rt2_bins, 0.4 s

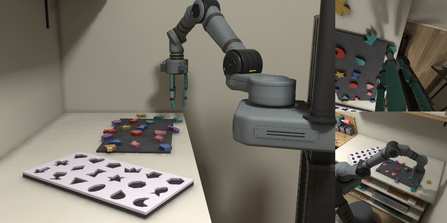R 462 -427 908, -2 1 -100, -34 -94 -1, 48. Base. Camera 73 1086 1197, 27 -94 -20, -96 -28 0

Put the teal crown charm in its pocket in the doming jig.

0 185 123 115 129 127 110 160 128 128 128
